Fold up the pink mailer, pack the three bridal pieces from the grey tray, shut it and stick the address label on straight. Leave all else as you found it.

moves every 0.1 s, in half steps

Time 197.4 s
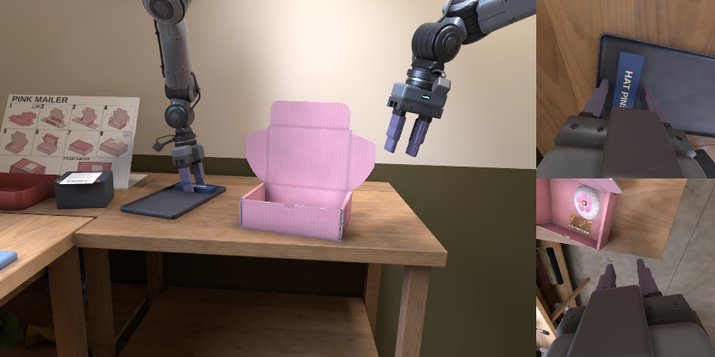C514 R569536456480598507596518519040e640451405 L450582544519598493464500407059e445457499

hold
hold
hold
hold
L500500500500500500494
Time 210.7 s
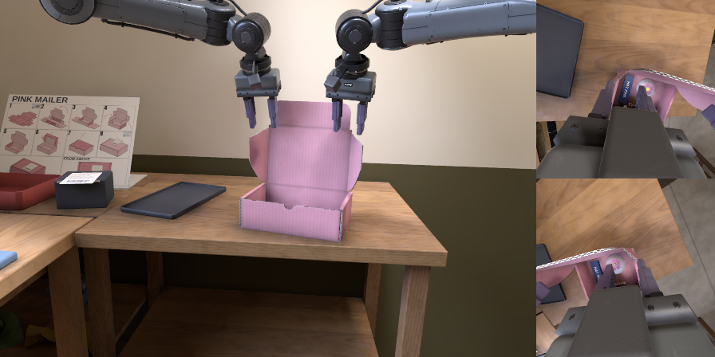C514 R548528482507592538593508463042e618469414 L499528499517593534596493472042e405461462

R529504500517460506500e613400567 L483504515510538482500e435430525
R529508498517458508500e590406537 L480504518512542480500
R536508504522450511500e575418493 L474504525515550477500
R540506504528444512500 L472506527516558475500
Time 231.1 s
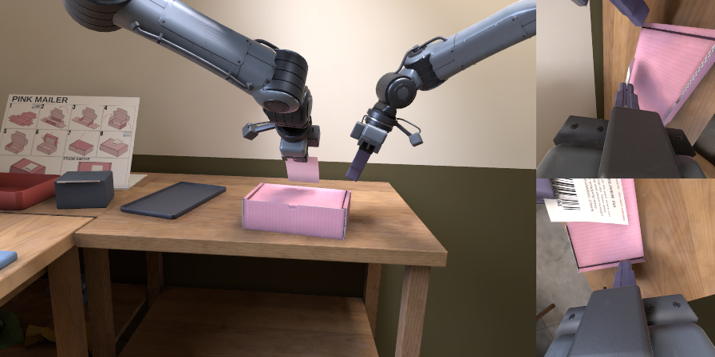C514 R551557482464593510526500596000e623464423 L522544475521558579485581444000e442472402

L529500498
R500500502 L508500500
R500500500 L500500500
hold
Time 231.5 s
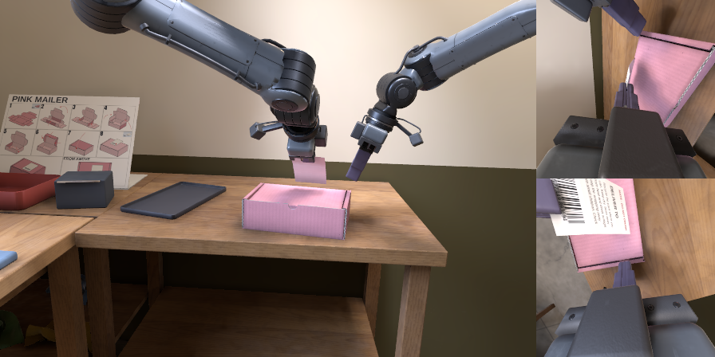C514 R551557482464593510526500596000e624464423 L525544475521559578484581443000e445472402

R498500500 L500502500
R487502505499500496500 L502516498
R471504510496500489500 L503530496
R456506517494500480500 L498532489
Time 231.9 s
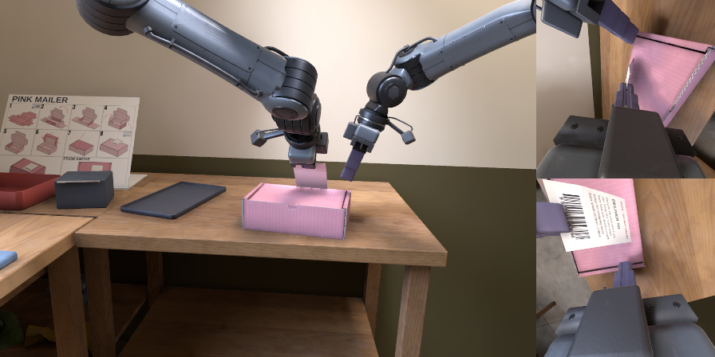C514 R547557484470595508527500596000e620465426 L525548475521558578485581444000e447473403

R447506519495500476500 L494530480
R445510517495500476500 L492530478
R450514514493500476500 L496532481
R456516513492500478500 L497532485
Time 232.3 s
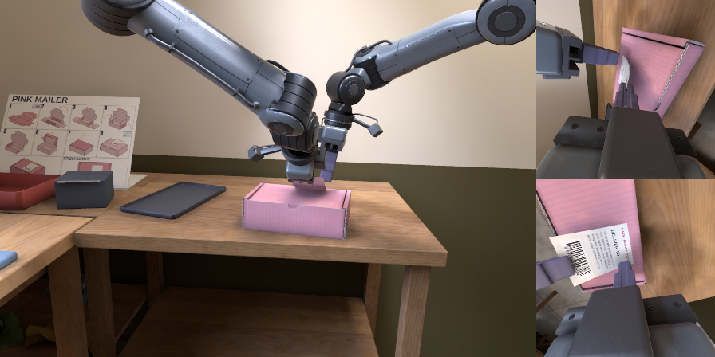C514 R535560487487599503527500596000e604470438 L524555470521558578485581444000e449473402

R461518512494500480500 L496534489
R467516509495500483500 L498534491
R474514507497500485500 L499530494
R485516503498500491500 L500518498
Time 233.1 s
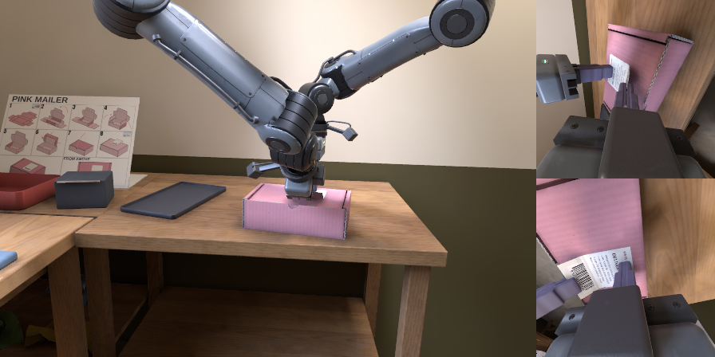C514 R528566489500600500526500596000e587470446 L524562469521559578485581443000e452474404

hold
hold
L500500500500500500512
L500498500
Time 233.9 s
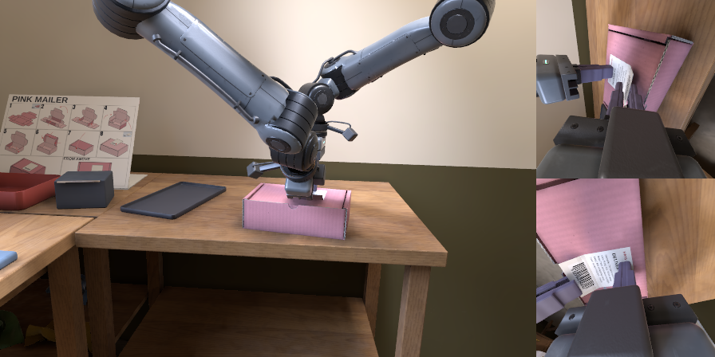C514 R528566489500600500526500596000e587471446 L524562469521559578485581443013e452474404

L496498497
L494498482
R499506496 L489498465498500502500
L479502453493500503500
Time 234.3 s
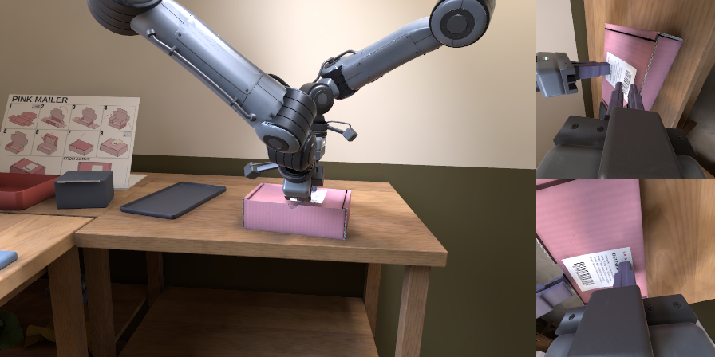C514 R528566489500600500526500596000e587471446 L522562463521560577484580442013e451473402

R499506496500500500500 L474510450491500502500
R497504493 L480526461491500502500
L490542481
R499504494 L498540500498500500500
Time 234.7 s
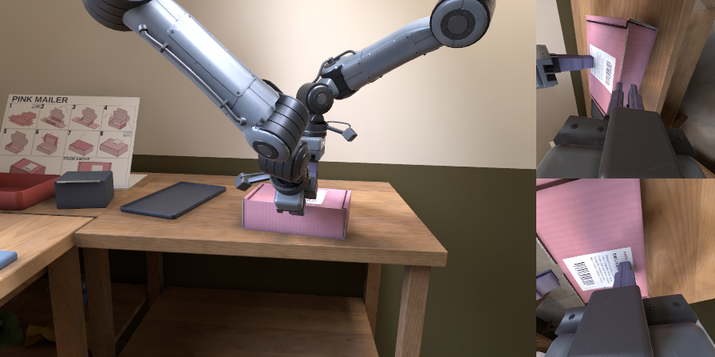C514 R528566489500600500527499596000e587471446 L518568457520564574483577439013e450472399

R498504491 L500530508
R493504474e503500495 L501516504
R489504457 L500506500
R486506448
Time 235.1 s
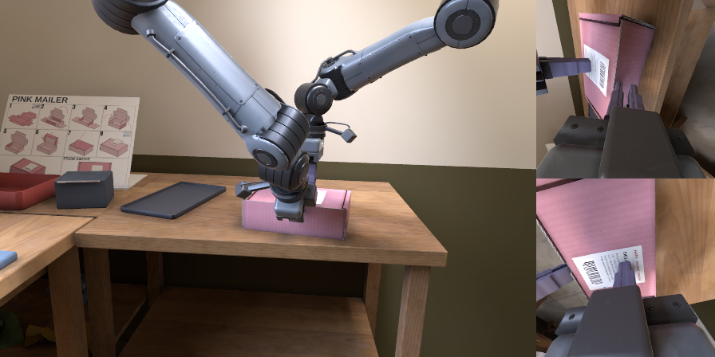C514 R527566485500600501527499596000e588471444 L518571458520564574483577438013e453472401

R487506446
R486506442
R485506444
R488506448
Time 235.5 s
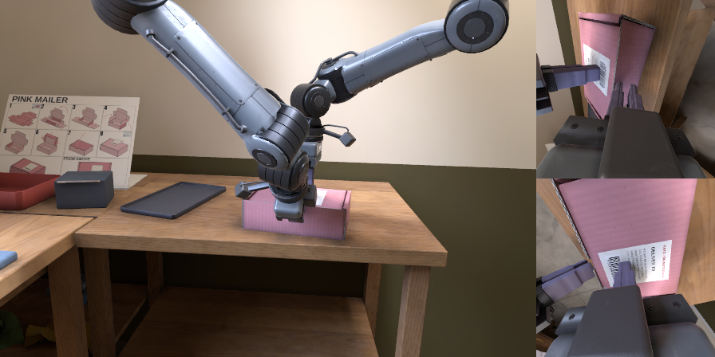C514 R524567472500600501527499596000e590474438 L518571457520564574483577438012e453472401

R489504455
R494504470
R498504489
hold
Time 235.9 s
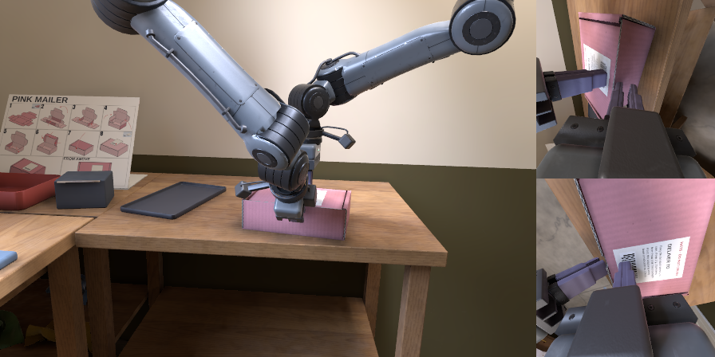C514 R522567468500600501526499596000e591475435 L518571458520564574483577438012e453472401

hold
R500484498498500500540 L490482490498498500538
R507464497498502500540 L475464481494496499500
R528454496500510502540 L447456489487490495500
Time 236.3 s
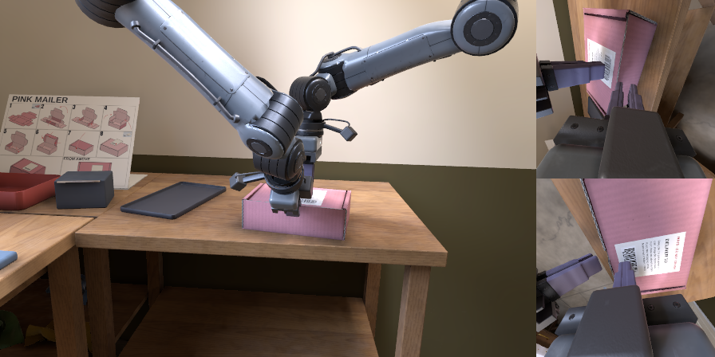C514 R524562467500600500528500596000e591475434 L514566455519567572486575435014e448471398

R553456489499518504540 L426452511481484492500
R568458488499524504540e558496459 L418450522479482492500
R570458486499526506540 L417448523479480494500
R573458485499526506527 L417448523477480493500e419466497
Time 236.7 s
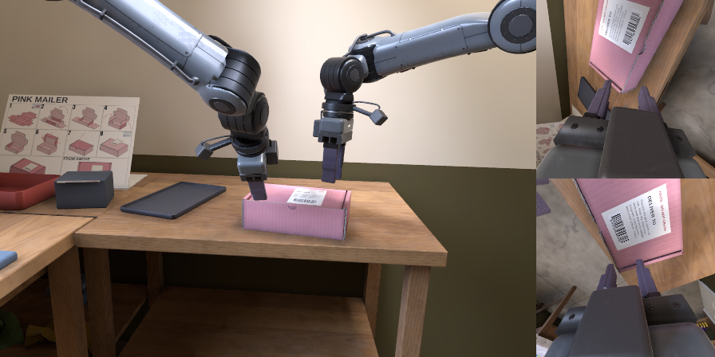C514 R538552464496600500545502589045e603474424 L496555460513577562500563422050e429463394

R575460483497524504500 L417450523477480491500e420462504
R570460486497524504500e566472479 L417450523479480492500e425458507
R568462488499524504500e577458496 L422450520481480492500
R557470490499518504500e567460502 L437460517483484494500
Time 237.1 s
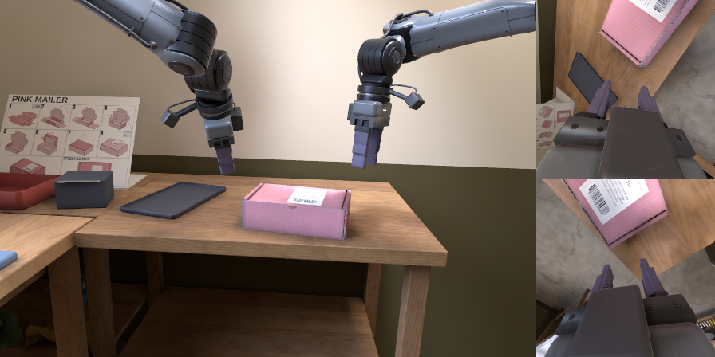C514 R554544460493600500560504580050e618468419 L478543464510586551516549414050e411454396

R537478491497512504500e548468504 L452472512487488495500
R517490495498508502500e523482505 L474484509
hold
hold
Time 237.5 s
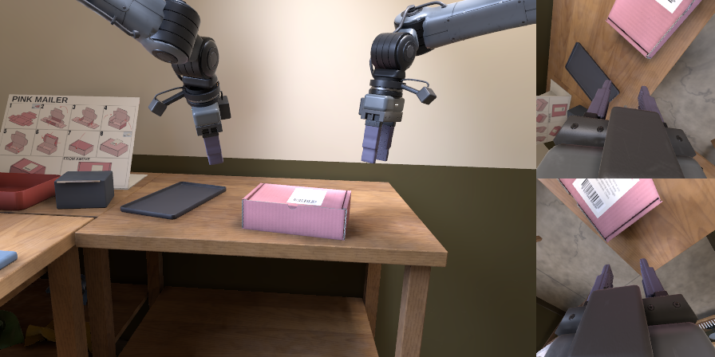C514 R557542459491600500563506577050e625464419 L474541465510587547520545413050e405450398

R500500500
hold
hold
hold
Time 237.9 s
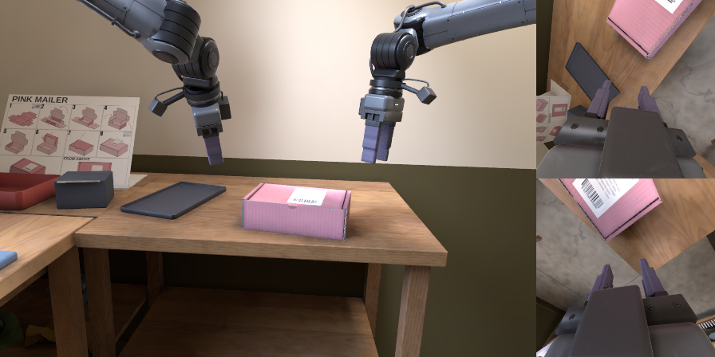C514 R557541459491600499563506577050e625464419 L474541466510587548520545413050e405450398

hold
hold
hold
hold
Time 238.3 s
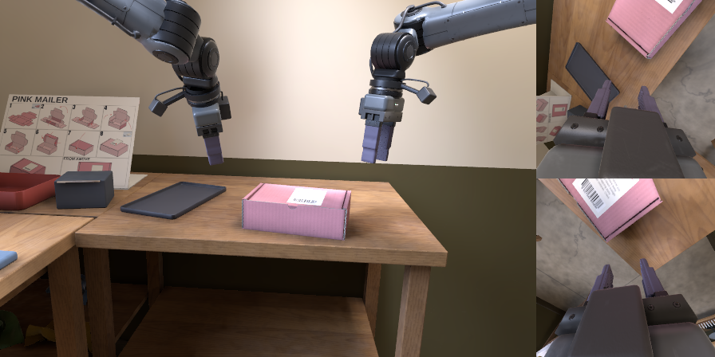C514 R557541459491600499563506577050e625464419 L474541466510587548520545413050e405450398

done
